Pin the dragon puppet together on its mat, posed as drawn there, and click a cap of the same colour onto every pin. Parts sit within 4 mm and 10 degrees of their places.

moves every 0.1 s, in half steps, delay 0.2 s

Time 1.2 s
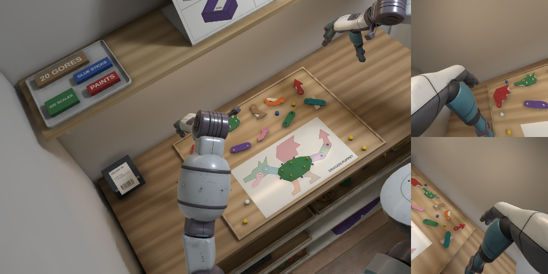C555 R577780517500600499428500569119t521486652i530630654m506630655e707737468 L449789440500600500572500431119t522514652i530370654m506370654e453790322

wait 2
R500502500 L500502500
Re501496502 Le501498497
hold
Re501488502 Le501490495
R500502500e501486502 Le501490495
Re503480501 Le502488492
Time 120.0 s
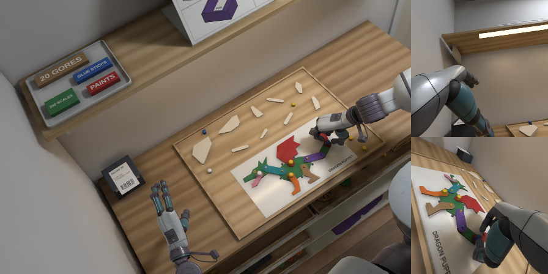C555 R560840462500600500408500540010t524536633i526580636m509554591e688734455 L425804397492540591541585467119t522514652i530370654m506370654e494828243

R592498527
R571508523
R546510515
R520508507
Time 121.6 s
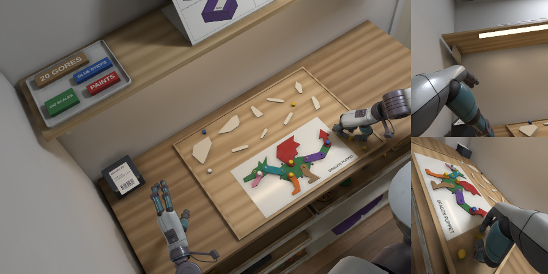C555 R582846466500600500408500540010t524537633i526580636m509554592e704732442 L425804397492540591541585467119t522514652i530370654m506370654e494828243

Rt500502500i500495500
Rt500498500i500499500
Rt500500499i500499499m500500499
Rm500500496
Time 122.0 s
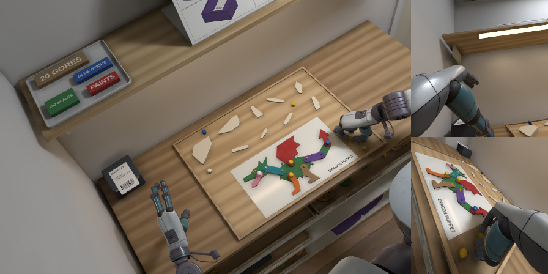C555 R582847465500600500408500540004t524540633i527574636m509554592e703732442 L425804397492540591541585467119t522514652i530370654m506370654e494828243

Rt500503499i500498499
Rm500500496
Rm500500497
R500498500
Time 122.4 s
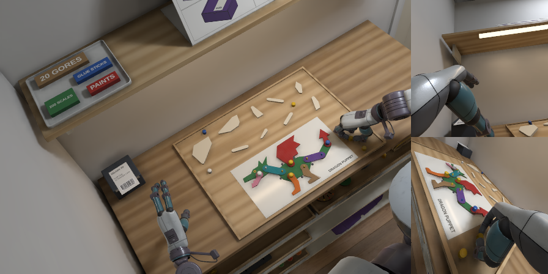C555 R582847466500600500408500540004t524540633i527573635m509554589e703732442 L425804397492540591541585467119t522514652i530370654m506370654e494828243

R500484500t501502500
R496470498m500500499
R479454492500498500500
R459450482500494500500
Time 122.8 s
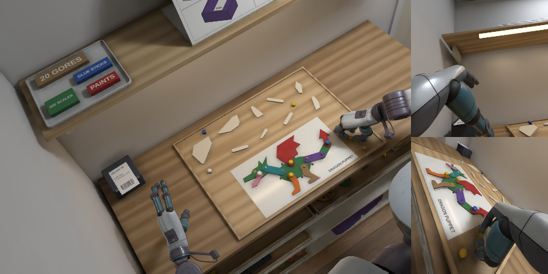C555 R582845466500600500408500540003t524540633i527573635m509554586e704732442 L425805397492540591541585467119t522514652i530370654m506370654e494828243

R433464470500492500500e461496537
R414484465500490500500
R399494459500488500500
R401498458499490498500
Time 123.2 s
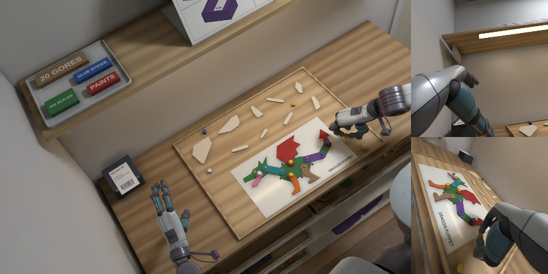C555 R575837462500600500407500537003t524540633i527573635m509554586e702731444 L425804397492540592541585467119t522514652i530370654m506370654e494828243

R407500460500490500500
R408502459500490500500
R416506464500490500500
R428514468498492501500e420510538
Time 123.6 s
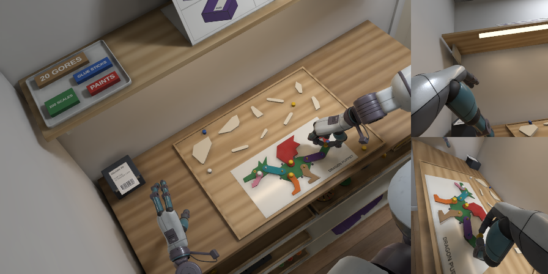C555 R554836454501600500404501529003t524540633i527573635m509554586e683732458 L425805397492540591541585467119t522514652i530370654m506370654e494828242

R452520482499494503500e444510524
R478522490
R497518495
hold
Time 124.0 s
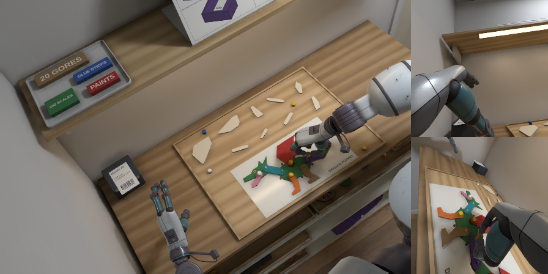C555 R539838447501600500403501524003t524540633i527573635m509554586e667734466 L425804397492540592541585467119t522514652i530370654m506370654e494828243

hold
hold
R501502502
R502504503
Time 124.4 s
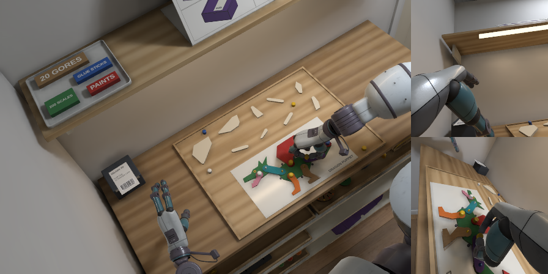C555 R539841446500600500403500523003t524540633i527573635m509554586e666736466 L425804397492540591541585467119t522514652i530370654m506370654e494828243

R504506502
R503506501
R500508500
R498510501
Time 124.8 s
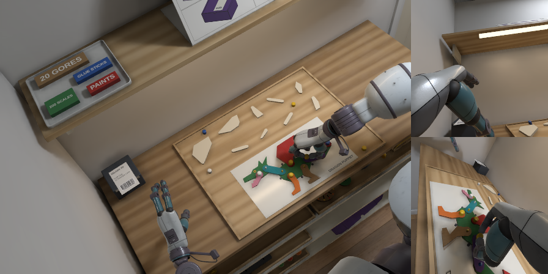C555 R539841447500600500403500523003t524540633i527573635m509554586e666736466 L425804397492540591541585467119t522514652i530370654m506370654e494828243

hold
hold
hold
hold
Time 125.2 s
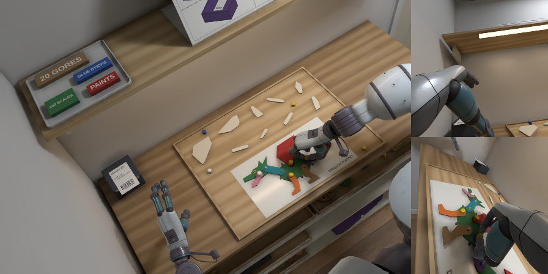C555 R539843447500600500403500523003t524540633i527573635m509554586e665737466 L425804397492540591541585467119t522514652i530370654m506370654e494828243

R500504500
R500506500t500501499
Ri500499500
R500498500t500499500i500501500
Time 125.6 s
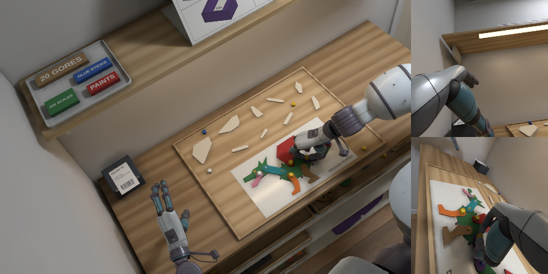C555 R539843447500600500403500523003t524540633i527573635m509554586e665737466 L425804397492540591541585467119t522514652i530370654m506370654e494828243

hold
Rt500499500
Rt500498500i500501500
Rt500496500i499504500
